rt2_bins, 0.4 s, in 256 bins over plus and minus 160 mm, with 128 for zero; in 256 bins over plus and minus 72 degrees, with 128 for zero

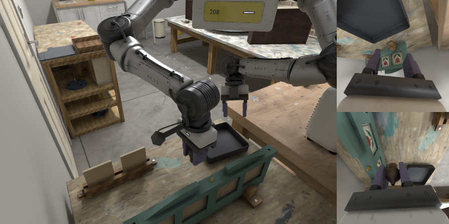R 571 -60 1016, 1 0 -100, -68 -73 -1, 30. L 296 53 971, 55 13 -82, 6 98 20, 56. Base. Camera 970 -24 1443, -79 -21 -58, -24 97 -2

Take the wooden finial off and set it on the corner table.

0 102 100 93 128 128 43 254 178 120 139 128 142 116 103 128 128 128
